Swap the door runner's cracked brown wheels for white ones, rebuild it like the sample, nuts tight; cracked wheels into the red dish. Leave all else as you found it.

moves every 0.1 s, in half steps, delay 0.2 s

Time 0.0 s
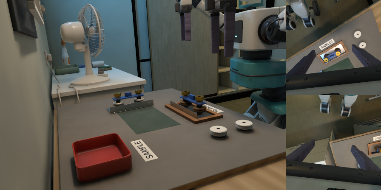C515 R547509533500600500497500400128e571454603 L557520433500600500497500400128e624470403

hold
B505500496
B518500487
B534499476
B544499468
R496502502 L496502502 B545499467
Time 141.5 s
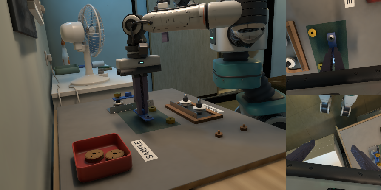C515 R524509547500600500485500401128e557454613 L493559427500600500407500463007e565492406

L555464516
L570480519
L581492525
L587498527501502498500
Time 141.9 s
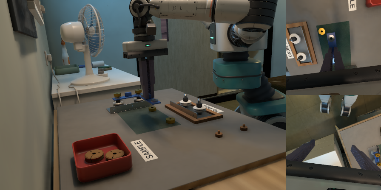C515 R524509547500600500485500401128e557454613 L500548429499600500407499463007e570493404

L587500524
L581502522
L561502518
L541502512e518516499
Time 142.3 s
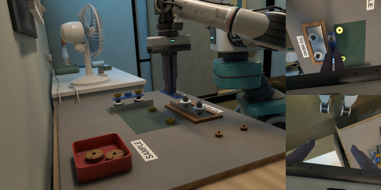C515 R524509547500600500485500401128e557454613 L519547434499600500407499464007e581506400

L520502507
hold
L500500500
hold
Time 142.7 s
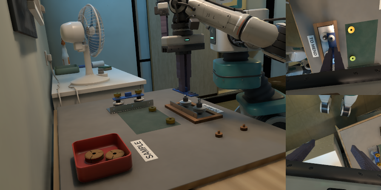C515 R524509547500600500485500401128e557454613 L528547437500600500407500464007e585512400

L502500501
L514502505e507502500
L527504510e518504499
L529510511e524508498
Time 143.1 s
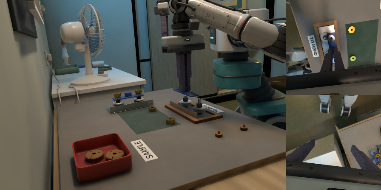C515 R524509547500600500485500401128e557454613 L528547437500600500407500464007e585512400

L523514509e517512500
L511516505501502498500
L504516501
L503510500
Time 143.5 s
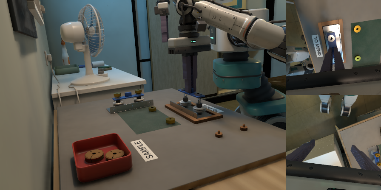C515 R524509547500600500485500401128e557454613 L534549439500600500407500464007e589514400

L500504500
hold
hold
L500512500
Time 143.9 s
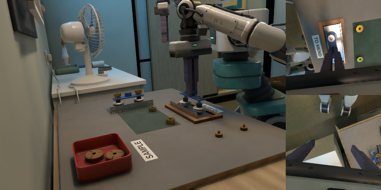C515 R524509547500600500485500401128e557454613 L534551439500600500406500465007e590515400

L500524500
L500518500
hold
hold
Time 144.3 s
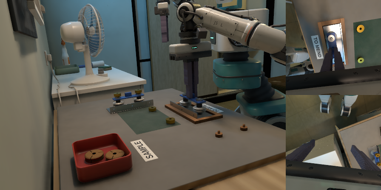C515 R524509547500600500485500401128e557454613 L534554439500600500406501465007e591516400

L500502500500500500531
hold
hold
hold
hold
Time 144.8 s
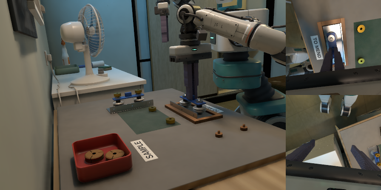C515 R524509547500600500485500401128e557454613 L534555439500600500406500465015e591516400

hold
L500488500
L500470500500498500500
L492466491500484500500
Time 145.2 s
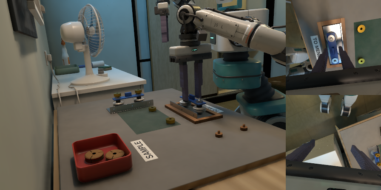C515 R524509547500600500485500401128e557454613 L534555439500600500406500465038e592516400

L479476477500458500500
L467488464500430500500
L455494452500408500500
L449498445500396500500
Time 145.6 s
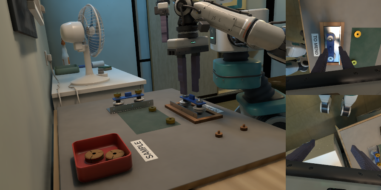C515 R524509547500600500485500401128e557454613 L531549436500600500417500445038e589514400

L448500442498392499500
L450506443497392500500
L452514447499398502500
L464526458499420502500
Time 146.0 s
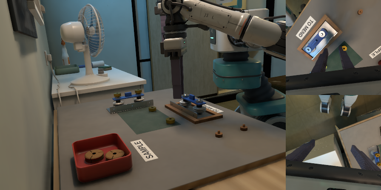C515 R524509547500600500485500401128e557454613 L520548424501600501481501402038e585511400

L478538476499454502500
L490534490499480502500
L498518496
L500504500
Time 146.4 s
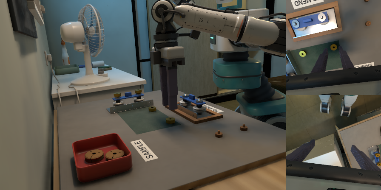C515 R524509547500600500485500401128e557454613 L513555416500600500531500405038e583509400

hold
hold
hold
L500516500
L500532500
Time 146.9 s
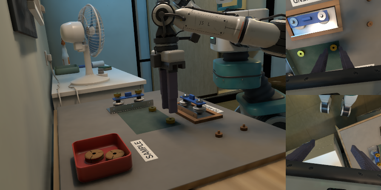C515 R524509547500600500485500401128e557454613 L513556416500600500532500405038e584509400

L500538500e507498498
L500534500e507502500
L502520501
L499506502
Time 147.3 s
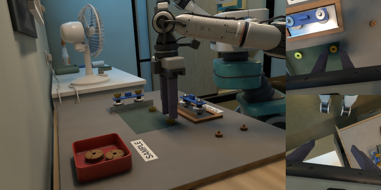C515 R524509547500600500485500401128e557454613 L513562416500600500532500405038e585510400

hold
hold
L501500498500500500462
hold
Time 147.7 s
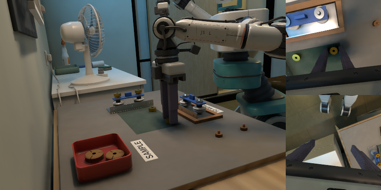C515 R524509547500600500485500401128e557454613 L513564416500600500532500405038e585510400

hold
hold
hold
hold
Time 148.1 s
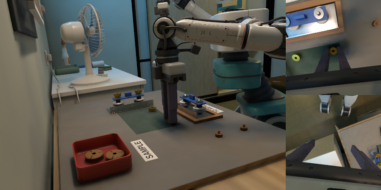C515 R524509547500600500485500401128e557454613 L513564416500600500532500405025e586511400

L500496500
L500480500
L500458500500498500500
L505442504500488500500
L512434507500474500500
L529442511500444497500
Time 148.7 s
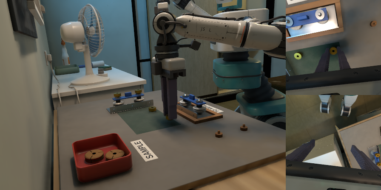C515 R524509547500600500485500401128e557454613 L513560416500600500532500405025e585510400

L543456516501416498500
L549476518501406498500e528508496
L548492515501404498500e538500496
L550498517501402498500e542500496
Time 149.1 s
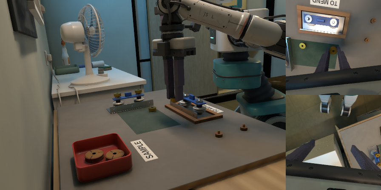C515 R524509547500600500485500401128e557454613 L519547418499600500567500426025e585511400

L549498518500400500500e541500498
L550500519501398498500e543500499
L547500520503400500500e542502501
L535502513502424501500
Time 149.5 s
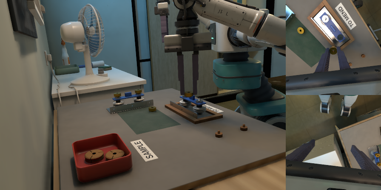C515 R524509547500600500485500401128e557455613 L530546422499600499600501491025e594511399

L515502506500464500500
L503502502501492498500
hold
hold
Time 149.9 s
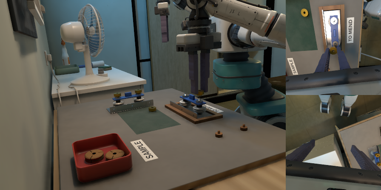C515 R524509547500600500485500401128e557455613 L538546425499600500590501544025e601512400

hold
R500498500
R500494500e500492500 Le502496501
R500488500e499486502 Le506490502
R500482500e499480502 L500502500e509486502
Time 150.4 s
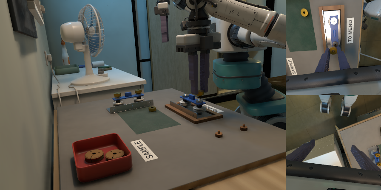C515 R524509547500600500485500401128e557455613 L538547425500600500590500543025e601512400

R500476500e500474500 Le512482501
R500470500e500468500 Le513476502
R500466500e500466500 Le513472502
R500462500e500464500 Le513470502
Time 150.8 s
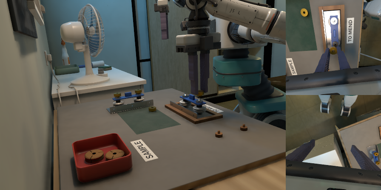C515 R524505547500600500485500401128e557450613 L538547425500600500590500544025e602509400

R500460500e500462500 Le513470502
R500460500e500460500 Le513470502
R500462500e500460500 Le512468504
R500464500e500462500 Le510468503
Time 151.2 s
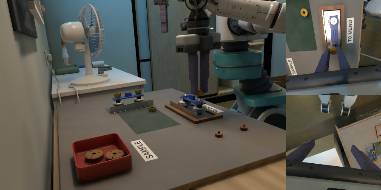C515 R524497547500600500485500401128e557442613 L538547425500600500590500543025e605502400

R500466500e500466500 Le509470502
R500472500e500470500 L500498500e508476503
R500476500e500476500 Le506480502
R500482500e500482500 Le504486501
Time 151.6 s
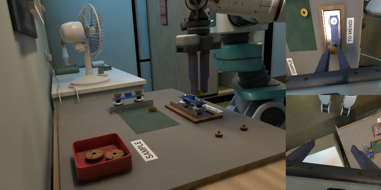C515 R524488547500600500485500401128e557434613 L538547425500600500590500543025e607495401

R500488500e500490500 L500498500
Re500496500
hold
hold
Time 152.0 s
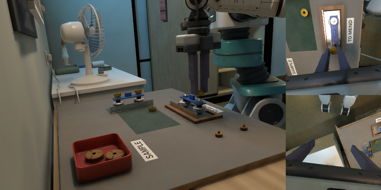C515 R524484547500600500485500401128e557430613 L538547425500600500590500543025e608492401

L506498502500484500500
L512496504498470499500e504524505
L516496505498464499500e504536508
L516498505500466500500e505540511
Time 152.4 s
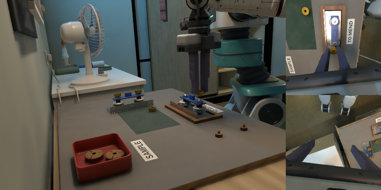C515 R524484547500600500485500401128e557430613 L538546425500600500586500551025e608492401

L510500503501478498500
hold
hold
L493504510
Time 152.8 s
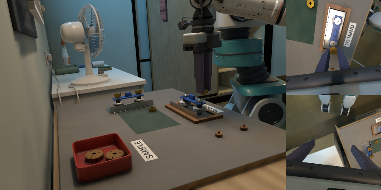C515 R524484547500600500485500401128e557429613 L541546426500600500574500567025e609500403

L484510518e484500495
L484514515e484508498
L491516508e494512501
L498514503
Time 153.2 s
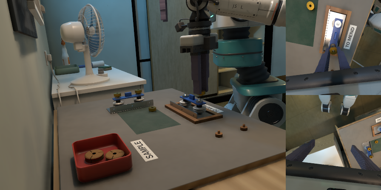C515 R524484547500600500485500401128e557429613 L539548428500600500574500567025e607499402

L499512502
L500508500
hold
hold
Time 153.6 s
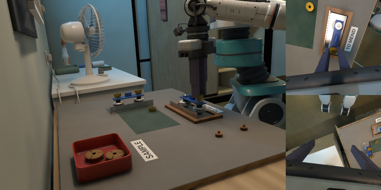C515 R524484547500600500485500401128e557429613 L538551429500600500574500567025e606500403

L500502500500546500500
L500502500500592500500
L500502500500608500500
L500502500500610500500e504490498
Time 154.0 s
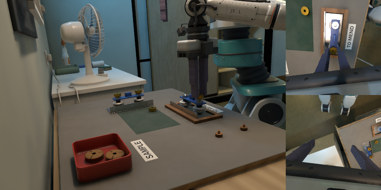C515 R524484547500600500485500401128e557429613 L538551429500600500588500547025e606501403

L500502500500612500500
L500502500500612500500
L500502500500610500500e498514503
L500502500500610500500
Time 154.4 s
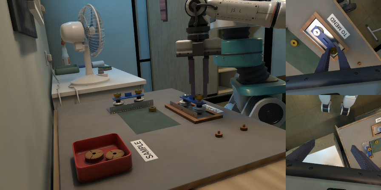C515 R524484547500600500485500401128e557429613 L538551429500600500594500466025e607499403

L500502500500610500500
R500500500 L500502500500608500500
L500502500500608500500e501490498
L499502502500610500500
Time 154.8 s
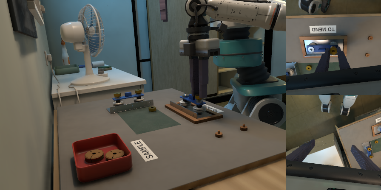C515 R524484547500600500485500401128e557430613 L538551429500600500538500408025e607501403

L499500502500610500500
L499500502500610500500e499508502
L499500502500610500500
L499500502500610500500
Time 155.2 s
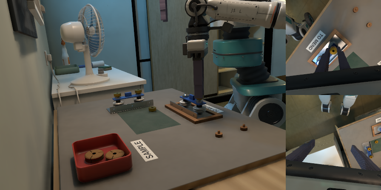C515 R524484547500600500485500401128e557429613 L538551429500600500457500410025e607500403

L500500500500610500500
L500500500500610500500
L499500502500610500500
L499500502500610500500e500492497
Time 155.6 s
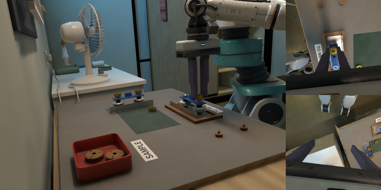C515 R524484547500600500485500401128e557429613 L538551429500600500404500471025e606500403

L500500500500610500500
L500500500500610500500e502508501
L500500500500610500500
L500500500500610500500
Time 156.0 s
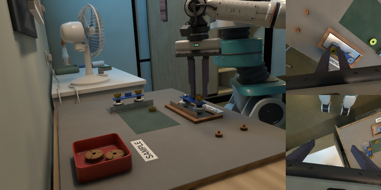C515 R524484547500600500485500401128e557429613 L538551429500600500414500552025e606499402

L500500500500610500500
L500500500500602500500
L500500500500562500500
L500500500500522500500
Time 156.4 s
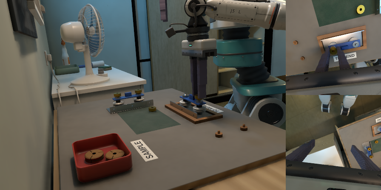C515 R524484547500600500485500401128e557429613 L538551429500600500480500598025e606500403

hold
hold
L500500500500500500510
hold
hold
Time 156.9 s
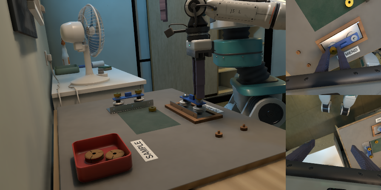C515 R524484547500600500485500401128e557429613 L538551429500600500499500600025e606500403

hold
L500500500500492500500
L500500500500454500500
L500500500500412500500e500500500
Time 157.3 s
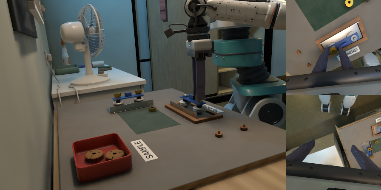C515 R524484547500600500485500401128e557429613 L538551429500600500499500600035e606500403

L500500500500394500500
L500500500500390500500
L500500500500390500500
L500500500500390500500e502506501
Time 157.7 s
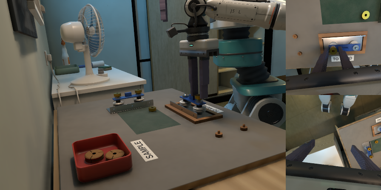C515 R524484547500600500485500401128e557429613 L538551429500600500447500585035e606500403

L500500500500390500500
L500500500500390500500
L500500500500390500500
L500500500500392500500e499504502
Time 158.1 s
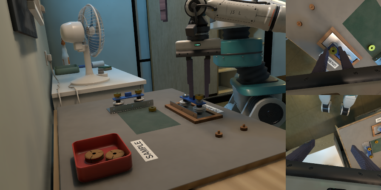C515 R524484547500600500485500401128e557429613 L538551429500600500401500517035e606502403

L500500500500392500500
L500500500500390500500
L500500500500390500500
L500500500500390500500e497504500
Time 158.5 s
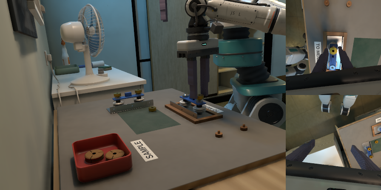C515 R524484547500600500485500401128e557429613 L538551429500600500421500438035e606504404

L500500500501390498500
L500500500501390498500e502494497
L500500500500390500500e505488496
L502500501500392500500
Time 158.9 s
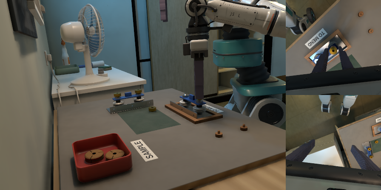C515 R524484547500600500485500401128e557430613 L538551429500600500493500400035e605506404

L500500500500392500500
L500500500500390500500e499508502
L500500500500390500500e500500500
L500500500500390500500e502488497
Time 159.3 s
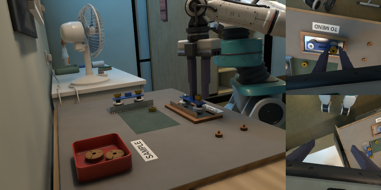C515 R524484547500600500485500401128e557429613 L538551429500600500569500428035e605506404

L500500500500390500500
L500500500500390500500e500502500
L499500502502390501500
L500500500500398500500
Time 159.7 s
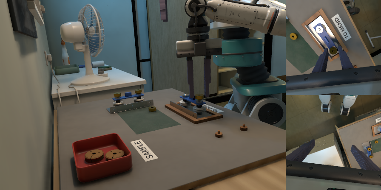C515 R524484547500600500485500401128e557429613 L538551429500600500600500503035e606505404

L500500500500438500500
L500500500500478500500
L500500500
hold
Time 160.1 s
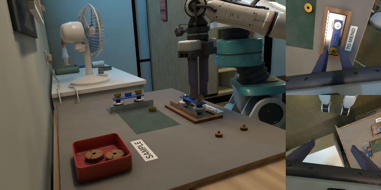C515 R524484547500600500485500401128e557429613 L538551429500600500575500566035e605507405

L500500500500502500465
hold
hold
hold
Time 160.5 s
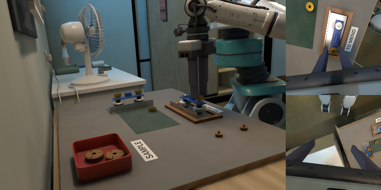C515 R524484547500600500485500401128e557429613 L538551429500600500574500567034e605507405

L500500500500508500500
L500500500500546500500e502490497
L500500500500588500500
L500500500500606500500
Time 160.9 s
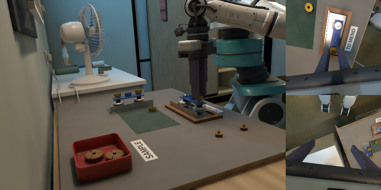C515 R524484547500600500485500401128e557429613 L538551429500600500579500561025e605507405

L500500500500608500500e501486496
L500500500500610500500
L500500500500610500500
L500500500500610500500
